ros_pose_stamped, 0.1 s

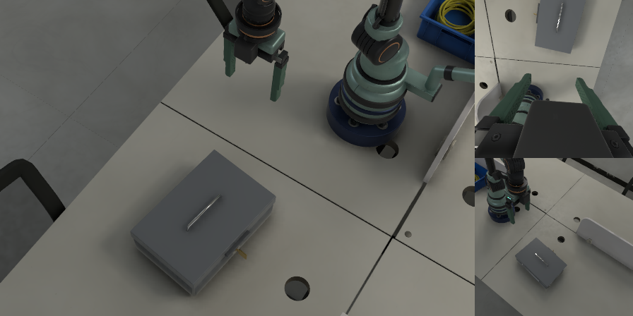R 311 -130 380, 0 0 -100, 0 -100 0, 80. Camera 922 208 1326, -43 -25 -87, -55 83 3
pose: {position: {x: 0.3110, y: -0.1296, z: 0.3797}, orientation: {x: -1.000, y: 0.000, z: 0.000, w: 0.000}}
gripper: {position: 0.0800}

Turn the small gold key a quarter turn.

idle: true
